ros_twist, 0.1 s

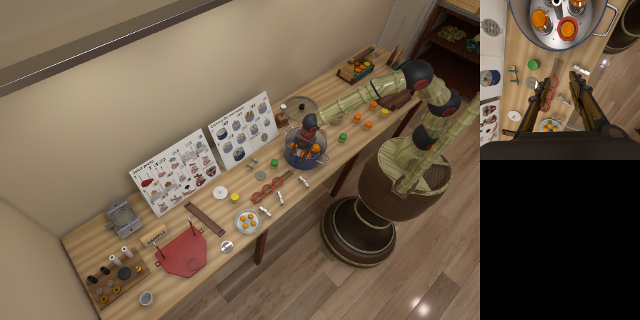R 442 410 204, 9 -1 -100, -95 -29 -8, 43. Base. Camera 13 1244 1435, 41 -40 -82, -70 -72 0

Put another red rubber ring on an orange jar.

twist: {linear: {x: -0.043, y: 0.211, z: -0.129}, angular: {x: 0.13, y: -0.20, z: -0.90}}
gripper: {position: 0.017}
cmd_vel: {linear: {x: 0.000, y: 0.000}, angular: {z: 0.00}}
